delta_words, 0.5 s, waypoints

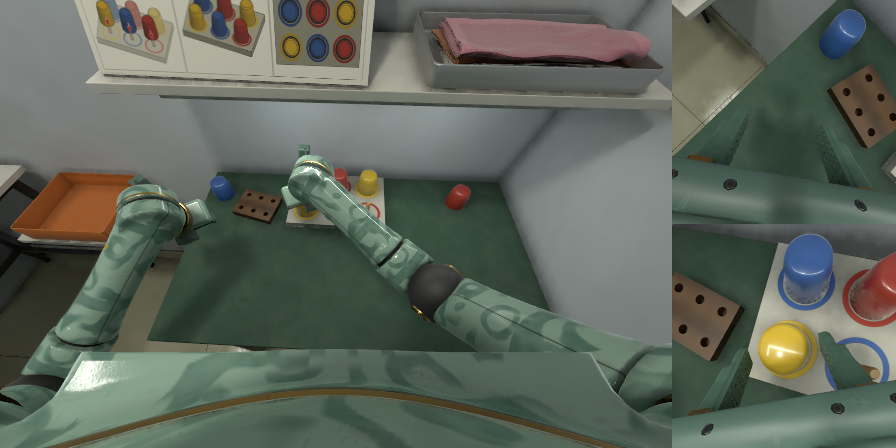R -84 522 407, -18 87 47, 92 -1 38, 69. L -331 486 299, -24 87 44, 87 -1 49, 70. Base. Head 0 58. Camera 605, 0 85 53, 100 0 0

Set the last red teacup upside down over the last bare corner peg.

R right 18 up 35 near 20 tipaway 0 L right 0 B500500500
